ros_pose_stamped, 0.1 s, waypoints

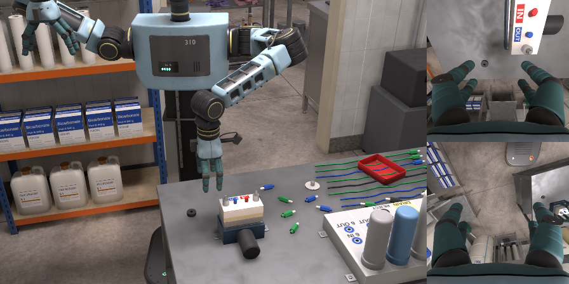R 363 -331 489, 0 0 -100, 0 100 0, 112, tips 19 -66 131, 19 66 131, -19 66 131, -19 -66 131. L 520 107 168, 0 -1 -100, 97 22 0, 76, tips 18 46 131, 19 -46 131, -19 -46 131, -19 46 131. Base. Camera 1599 171 908, -86 -4 -50, -3 100 -2
right_pose: {position: {x: 0.3628, y: -0.3309, z: 0.4895}, orientation: {x: 0.000, y: -1.000, z: -0.001, w: 0.001}}
right_gripper: {position: 0.1117}
right_thumb: {thumb_x: 0.0186, thumb_y: -0.0659, thumb_z: 0.1311}
right_index: {index_x: 0.0186, index_y: 0.0657, index_z: 0.1312}
right_middle: {middle_x: -0.0186, middle_y: 0.0657, middle_z: 0.1312}
right_ring: {ring_x: -0.0186, ring_y: -0.0657, ring_z: 0.1312}
left_pose: {position: {x: 0.5203, y: 0.1072, z: 0.1684}, orientation: {x: 0.623, y: 0.782, z: -0.002, w: 0.002}}
left_gripper: {position: 0.0755}
left_thumb: {thumb_x: 0.0185, thumb_y: 0.0460, thumb_z: 0.1311}
left_index: {index_x: 0.0186, index_y: -0.0457, index_z: 0.1311}
left_middle: {middle_x: -0.0186, middle_y: -0.0463, middle_z: 0.1311}
left_ring: {ring_x: -0.0186, ring_y: 0.0457, ring_z: 0.1312}
base: {forward: 0.0000, left: 0.0000, turn_left: 0.000}

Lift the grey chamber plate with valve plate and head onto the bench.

right_pose: {position: {x: 0.3629, y: -0.3315, z: 0.4894}, orientation: {x: 0.000, y: -1.000, z: 0.000, w: 0.000}}
left_pose: {position: {x: 0.5481, y: 0.1712, z: 0.1619}, orientation: {x: 0.628, y: 0.778, z: 0.002, w: -0.001}}
left_gripper: {position: 0.0762}
left_thumb: {thumb_x: 0.0185, thumb_y: 0.0464, thumb_z: 0.1308}
left_index: {index_x: 0.0186, index_y: -0.0461, index_z: 0.1311}
left_middle: {middle_x: -0.0186, middle_y: -0.0470, middle_z: 0.1313}
left_ring: {ring_x: -0.0186, ring_y: 0.0463, ring_z: 0.1308}
base: {forward: 0.0004, left: 0.0000, turn_left: 0.000}
